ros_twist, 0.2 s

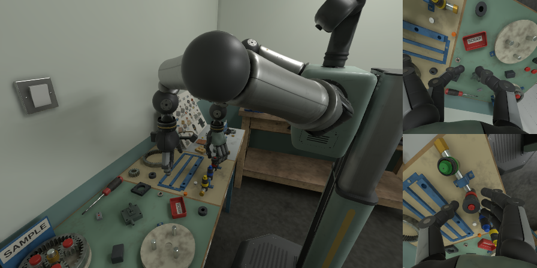R 422 79 76, 1 0 -100, -96 26 -1, 43, tips 0 -31 145, 23 29 146, 0 30 146, -23 29 146. L 469 361 172, -1 0 -100, -43 90 1, 20, tips 0 19 145, 23 -102 129, 0 -18 147, -23 -102 129. Base. Camera 120 790 553, 43 -80 -42, -88 -48 3

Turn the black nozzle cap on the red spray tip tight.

right_twist: {linear: {x: -0.001, y: 0.005, z: 0.000}, angular: {x: -0.02, y: 0.01, z: 2.02}}
right_gripper: {position: 0.043}
right_thumb: {thumb_x: 0.000, thumb_y: 0.000, thumb_z: 0.000}
right_index: {index_x: 0.000, index_y: 0.000, index_z: 0.000}
right_middle: {middle_x: 0.000, middle_y: 0.000, middle_z: 0.000}
right_ring: {ring_x: 0.000, ring_y: 0.000, ring_z: 0.000}
left_twist: {linear: {x: 0.000, y: 0.000, z: 0.000}, angular: {x: 0.00, y: 0.00, z: 0.00}}
left_gripper: {position: 0.020}
left_thumb: {thumb_x: 0.000, thumb_y: 0.000, thumb_z: 0.000}
left_index: {index_x: 0.000, index_y: 0.000, index_z: 0.000}
left_middle: {middle_x: 0.000, middle_y: 0.000, middle_z: 0.000}
left_ring: {ring_x: 0.000, ring_y: 0.000, ring_z: 0.000}
cmd_vel: {linear: {x: 0.000, y: 0.000}, angular: {z: 0.00}}
